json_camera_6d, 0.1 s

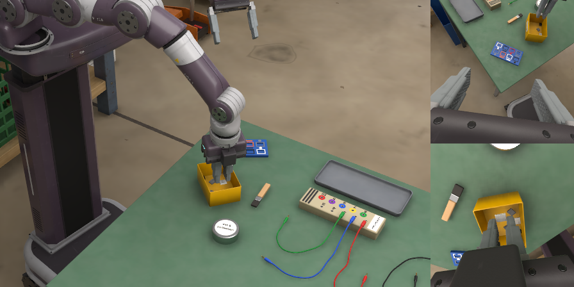R 15 75 1719, -5 71 70, -96 17 -24, 16. L 55 -284 1902, 18 98 -3, -96 17 -21, 94. Camera 1204, 2 -78 -62
{"right": {"position": [0.015, 0.075, 1.719], "rotation": [0.292, 0.682, -0.670, -0.955, 0.174, -0.240], "gripper": 0.016}, "left": {"position": [0.055, -0.284, 1.902], "rotation": [0.201, -0.069, -0.977, -0.963, 0.167, -0.210], "gripper": 0.094}}

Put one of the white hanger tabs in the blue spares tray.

{"right": {"position": [0.015, 0.073, 1.717], "rotation": [0.292, 0.684, -0.668, -0.955, 0.173, -0.241], "gripper": 0.013}, "left": {"position": [0.055, -0.284, 1.902], "rotation": [0.201, -0.069, -0.977, -0.963, 0.168, -0.209], "gripper": 0.094}}
